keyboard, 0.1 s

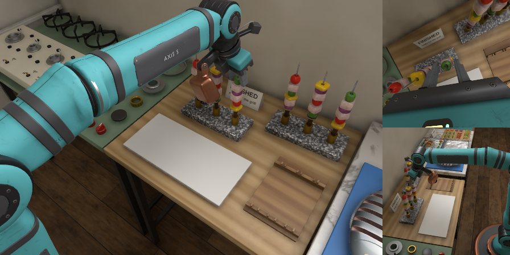R 104 525 683, 28 93 23, 64 0 -76, 38. Camera 737, -4 73 69, 100 6 0

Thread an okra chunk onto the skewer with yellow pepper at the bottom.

> a4 r3 s3
